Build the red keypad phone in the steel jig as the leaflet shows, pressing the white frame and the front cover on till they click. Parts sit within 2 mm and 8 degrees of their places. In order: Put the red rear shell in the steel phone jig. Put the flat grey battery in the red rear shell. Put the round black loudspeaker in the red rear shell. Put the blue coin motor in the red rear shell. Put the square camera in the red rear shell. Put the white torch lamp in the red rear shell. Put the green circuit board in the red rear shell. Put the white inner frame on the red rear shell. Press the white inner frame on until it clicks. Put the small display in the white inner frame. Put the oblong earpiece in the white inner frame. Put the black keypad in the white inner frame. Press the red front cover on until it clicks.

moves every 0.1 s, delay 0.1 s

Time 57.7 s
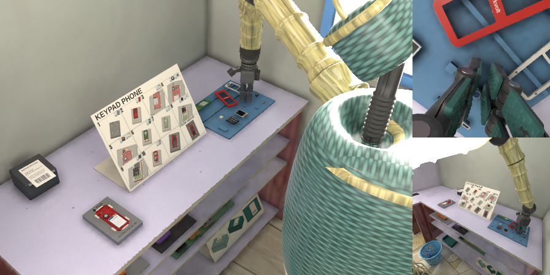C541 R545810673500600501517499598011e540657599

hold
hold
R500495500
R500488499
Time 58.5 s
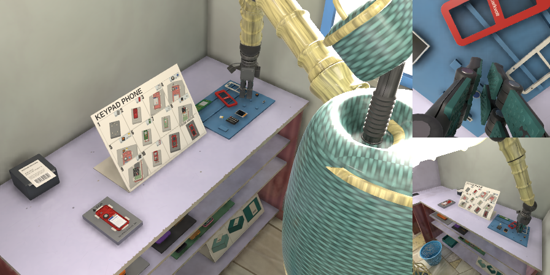C541 R543805670500600500518500598011e538649595

R480497464500503499500e481493486
R477497460500503500500e482493485
R475497455500503500500
R473498451500504500500
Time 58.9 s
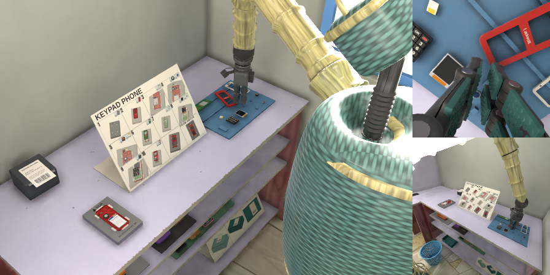C541 R535804656500600500522500598011e529642586

R472499450500504500500
R472500451500504500500e481498484
R472501453499504500500
R472502455499504500500
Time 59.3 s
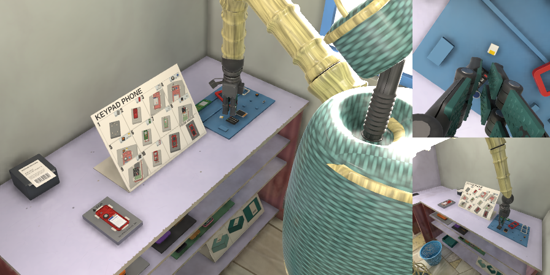C541 R522803634501600501528498596011e520636576

R472503457499504500500
R473504459499504500500
R472503458499504500500e478495472
R468498455499504501500e477495469
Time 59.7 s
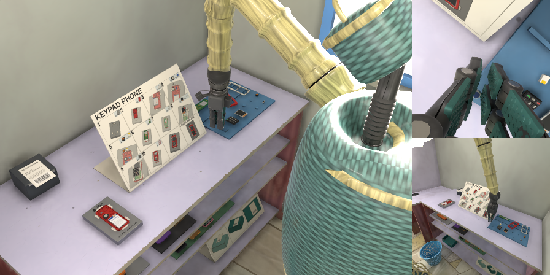C541 R510804615501600501534499594011e511635566

R466497453499504500500e476495466
R466497453500504500500e476497465
R467499456500504500500e476499464
R467500459499504500500e477499462
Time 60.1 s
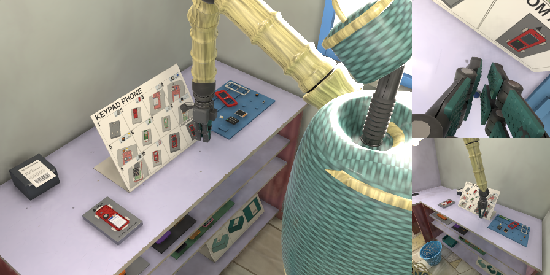C541 R495803595501600501540499592011e500633550

R467501458499504500500e477501459
R466499457500504501500e478502456
R465498455500504501500e479502454
R466499457499504500500e480504453
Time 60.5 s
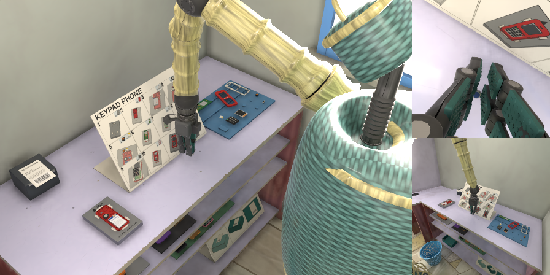C541 R481804577500600501546499589011e490634530

R466500458499504500500
R466500458500504500500
R465499457500504500500
R465499457500504500500
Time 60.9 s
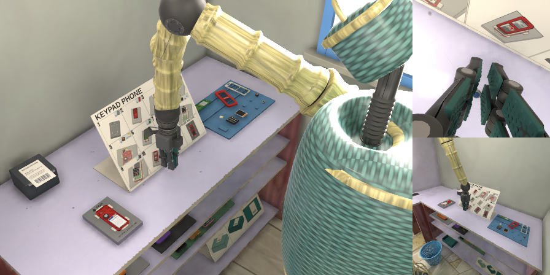C541 R466804559501600501551499586011e482637508

R465499458500504500500e495502468
R464500460499504500500e499498483
R463499462499504501500e499500485
R462499462500504501500e498503483
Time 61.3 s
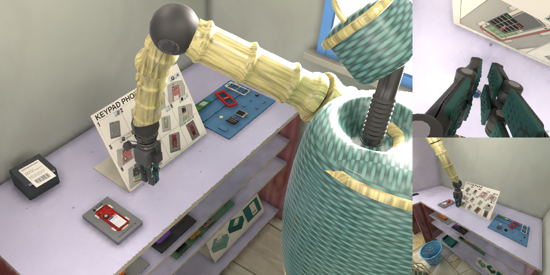C541 R450804541501600500556499583011e480638496

R459499463500504500500e497505485
R459499465500504500500e496507488
R463500471499503501500e496507492
R468500477499503501500e497507497
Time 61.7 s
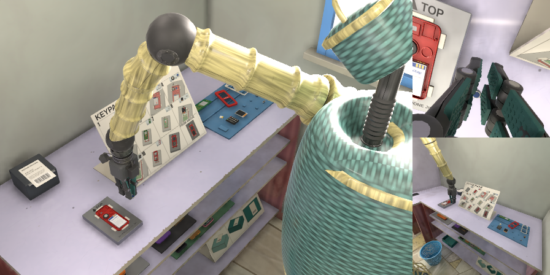C541 R432804526501600501561498579011e478641489

R474499483e498505501
R480500487500502500500e498505503
R486506491e496508508
R490513494e495511511
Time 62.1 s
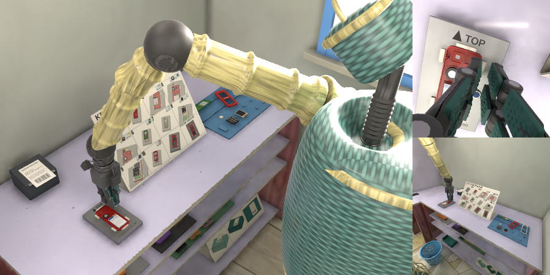C541 R422804519501600501564499577011e477644490

R494512497e496509511
R499508499e498505509
Re500501506
hold
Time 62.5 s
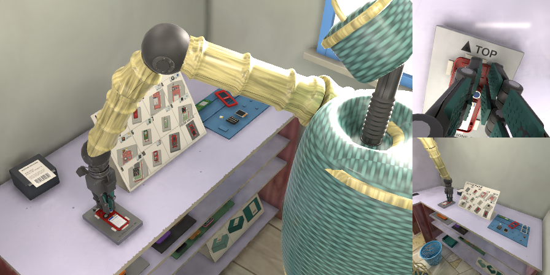C541 R420808518501600500564499577011e476647493

hold
hold
R500500500
hold
hold
R500499500
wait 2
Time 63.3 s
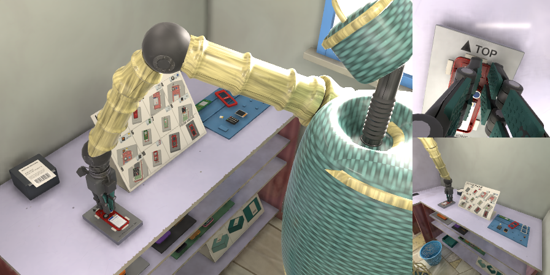C541 R420808518501600500564499577011e476646493

hold
R500501500
Re500500506
R500501500500501500500e500500509
R500501500e500500508
R500501499e500500504
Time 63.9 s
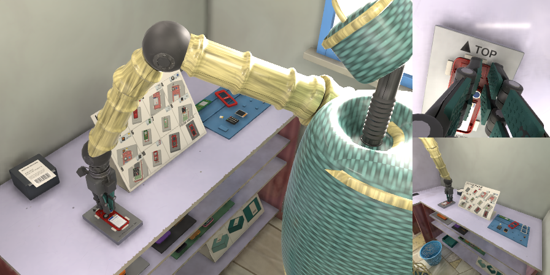C541 R420809518501600500564499577011e476646496

hold
hold
hold
R500500500500500500506
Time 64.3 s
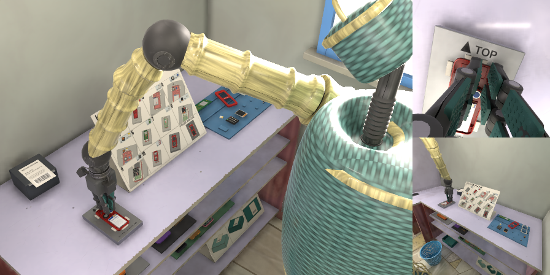C541 R420809518501600500564499577011e476646496

hold
hold
hold
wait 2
R500493500
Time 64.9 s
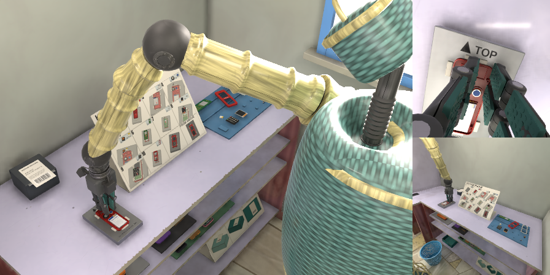C541 R420809518501600500564499577017e476646496

R502487501500500500505
R509484506
R519485512501500501500
R531491522
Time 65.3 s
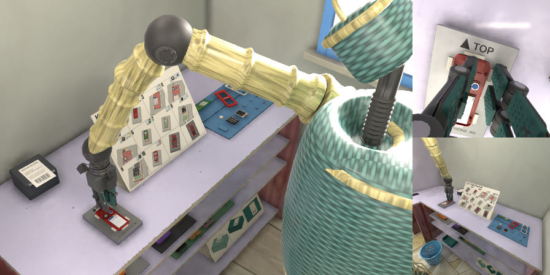C541 R422804519501600501564499577022e479640498

R540497530
R543500534500499500500
R543500536501499501500
R541501537
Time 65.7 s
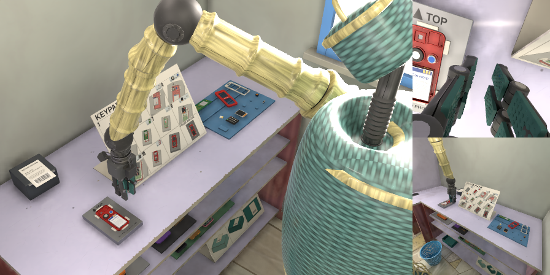C541 R439802532499600501564499577022e485633512

R539500539
R538500541501500500500
R537500542501500501500
R536500542
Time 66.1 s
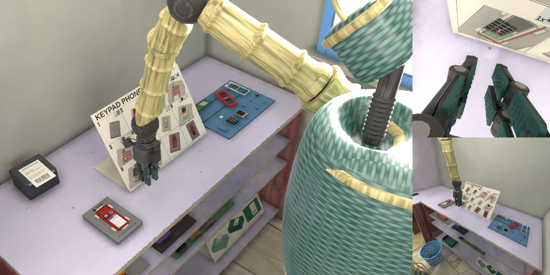C541 R457802549498600502563499577022e492630530

R536500543501500500500
R535500544
R535500544501500500500
R534500543501500501500
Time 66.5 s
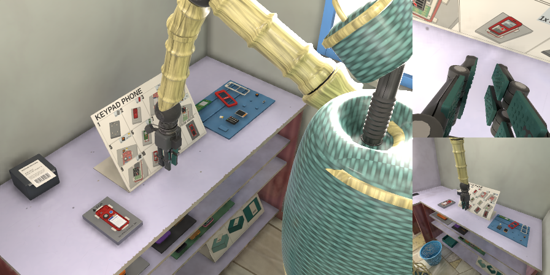C541 R472802568497600503563500577022e502628548

R534500543
R535500543501500500500
R535500543501500501500
R535500544
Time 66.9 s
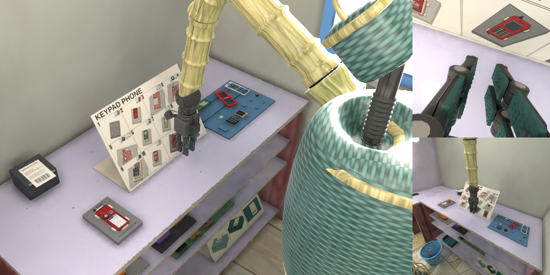C541 R487802587496600504563500578022e516628566

R535500544502500500500
R534500544502500500500
R533499544
R533499544501500501500
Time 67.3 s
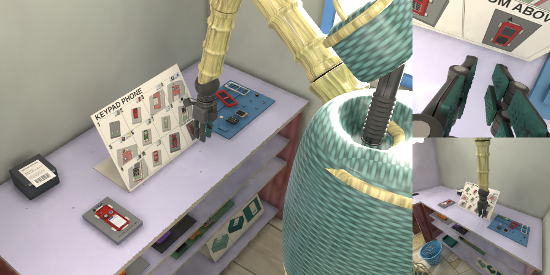C541 R502802606495600505563499578022e531629579

R534500544501500501500
R533500545
R531500545501500501500
R530500546
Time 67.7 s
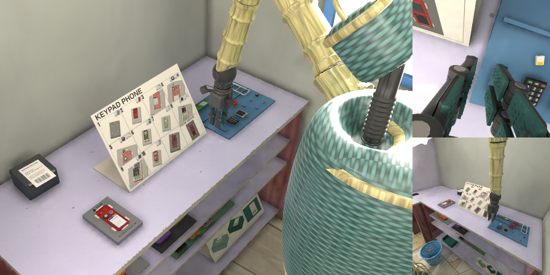C541 R517802626493600506563500578022e548632592

R531499546502500500500
R531499546502500500500
R529499545
R527499543501500501500
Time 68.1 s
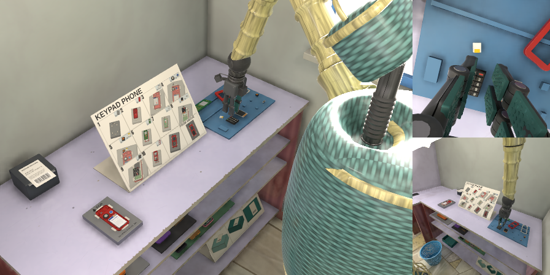C541 R530802646492599507563500578022e564636600

R526500541
R524500537501500501500
R522499534
R519499530
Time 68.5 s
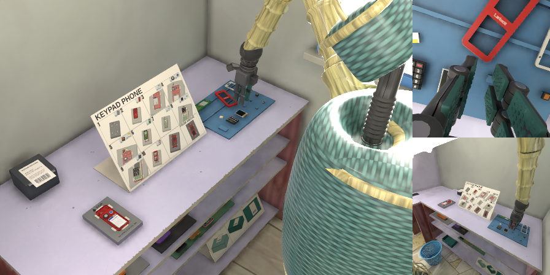C541 R541803664491599507563500578022e577642606

R516498526
R514497522502500500500
R513497517
R511496513
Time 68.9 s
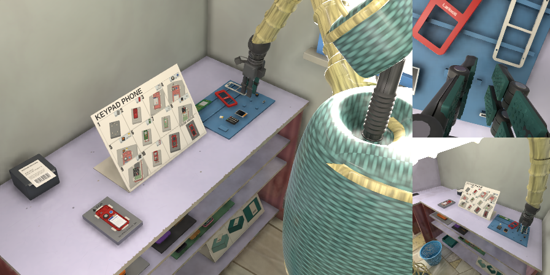C541 R549803677490599508562500578022e583644608

R508496510501500500500
R505495507
R504495503
R501499499
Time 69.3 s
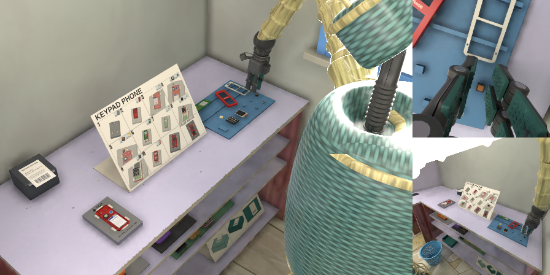C541 R554804684490599508563500578022e585642607

R498503496501499500500
R496504494
R494503493
R491501492
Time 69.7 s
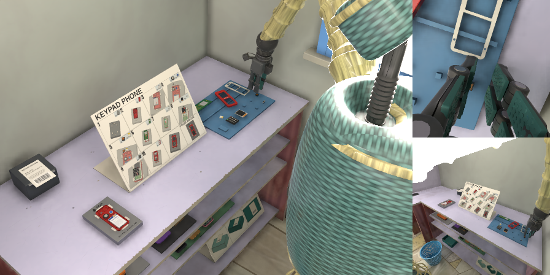C541 R556806686490599508563500578022e584641606

hold
hold
R490504483
hold
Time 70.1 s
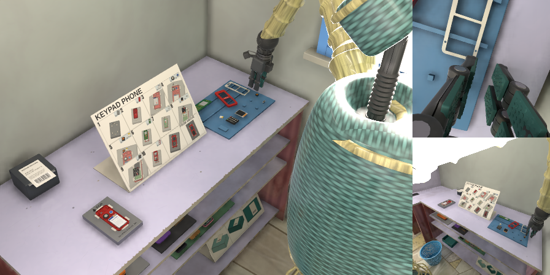C541 R556804689489599511563498577022e583638605

R490507477
R490506477
R491506477
R491507478
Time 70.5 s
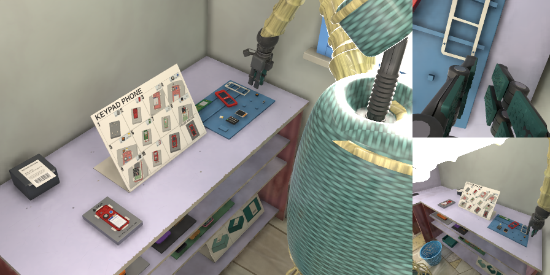C541 R556802689490599512564497577022e584637604

R491508480
R491508482
hold
hold
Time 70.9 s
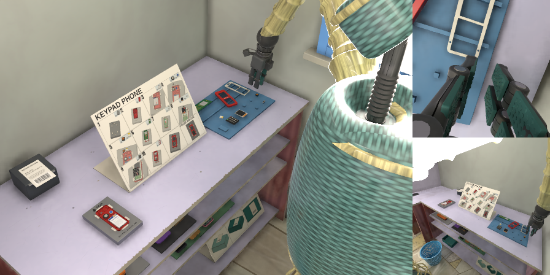C541 R556801687490599511563498577022e584637605

hold
hold
hold
hold
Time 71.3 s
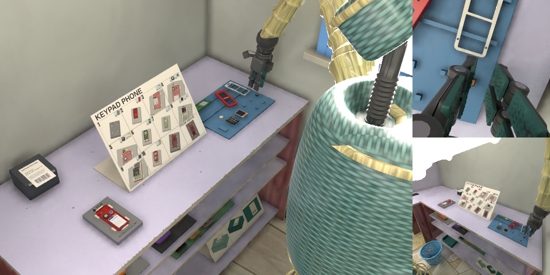C541 R556802684490599509563499578022e584639605

hold
hold
hold
hold
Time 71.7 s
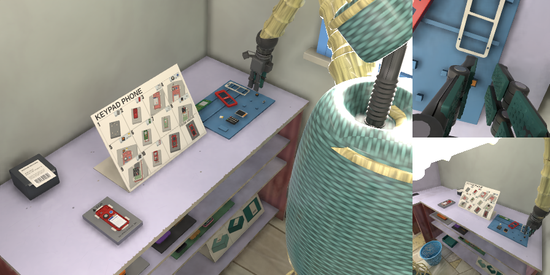C541 R555803684490599509563499578022e585640606

R494502497
hold
hold
hold
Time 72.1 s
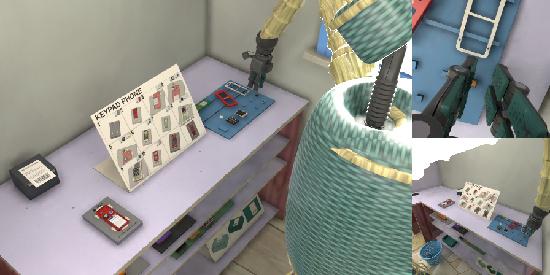C541 R555803684490599509563499578022e585640606

hold
hold
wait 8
R494502497500501500500
R494504497500502500500
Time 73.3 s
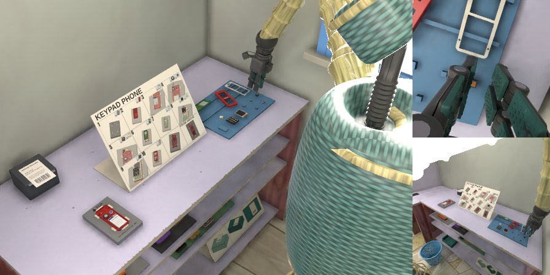C541 R555803685490599509563499578022e585641606

R494506497
R495506497
R495506497
R495507497
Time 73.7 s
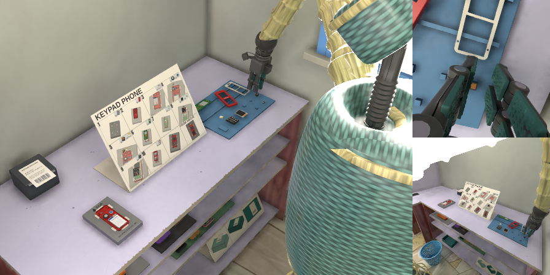C541 R555805685490599509564499576022e584642607

R494507497
R494506496
hold
hold
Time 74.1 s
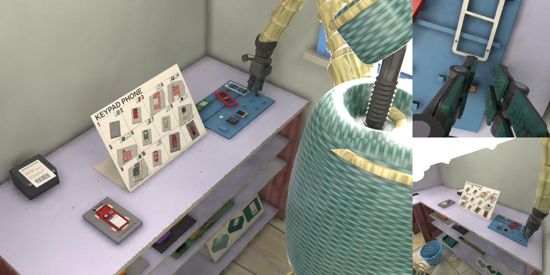C541 R555807685490599509564499576022e584644608

hold
R493501496
R491502495
R490502494
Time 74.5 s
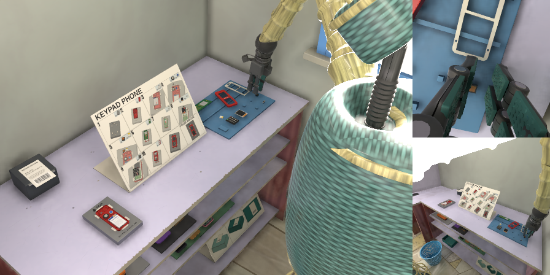C541 R555807685490599509564499576022e583644608

R490503494
R492505495
R494507496
R494507497
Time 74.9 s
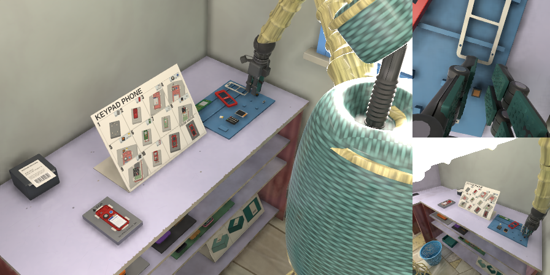C541 R553808684490599509565499576022e582645608

R494505497
hold
R494502496500499500487
hold
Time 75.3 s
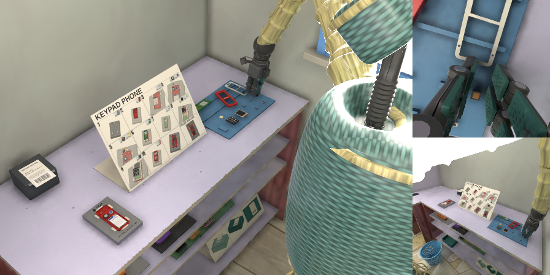C541 R553809684490599509564499576022e582645608

hold
hold
hold
R494502496500499500497
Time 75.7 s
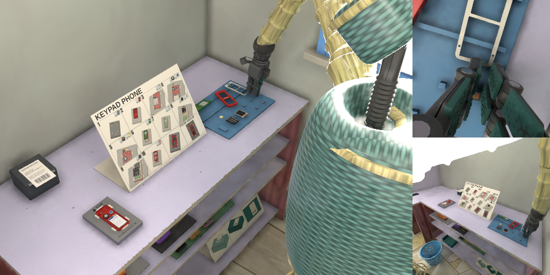C541 R553809684490599509564499577012e582645608

hold
hold
hold
Re525545519
Re534546520
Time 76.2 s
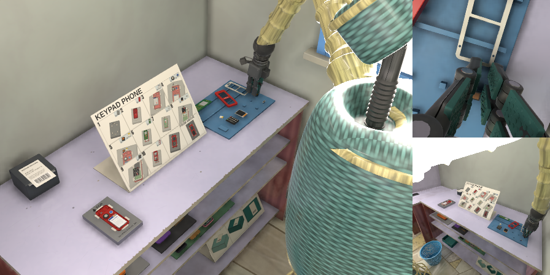C541 R553809684490599509564499577012e583646608

Re536547520
Re537548519
Re538548518
R494502497e538548517
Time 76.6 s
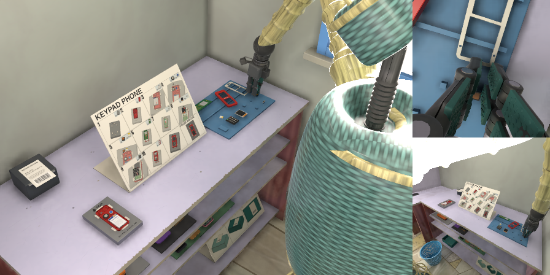C541 R553809684490599509564499577012e592648610

Re538550517
R494502496e541553517
R494499496e538550515
R494493496e528541512
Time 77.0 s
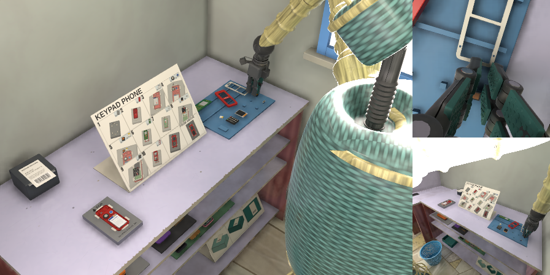C541 R553809684490599509564499577012e601652611

R492485493
R488477487
R483479478500499500500
R478488471
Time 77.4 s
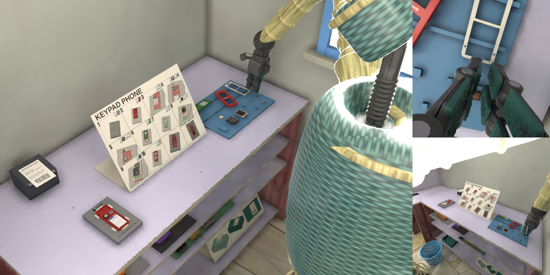C541 R551802681490599509564500577012e600642608

R473495464
R470497460
R467497455
R465497451e497531515
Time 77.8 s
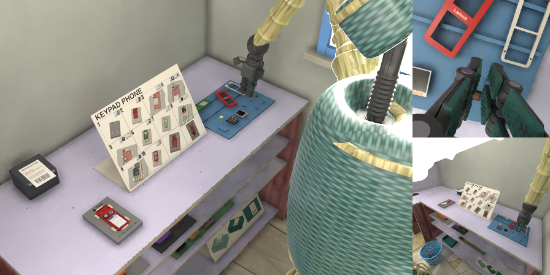C541 R542801666490599509564500576012e585633602

R463498449e497531515
R462499449e497531516
R463500450e498530517
R464500452e500529517
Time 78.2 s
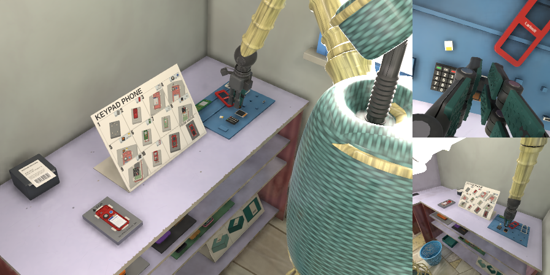C541 R528800644490599510564499577012e562626594

R466501453e500527516
R467502455e499524515
R467503457499500501500e496520513
R469505460
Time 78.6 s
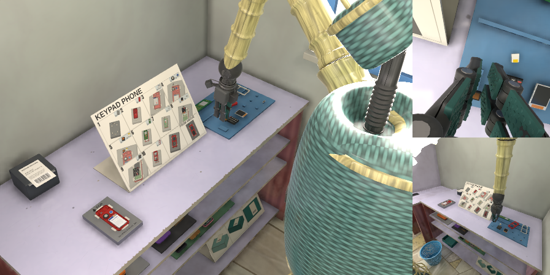C541 R513799622491599511564498577012e543625585

R470505462
R471506464
R472507467
R471507464
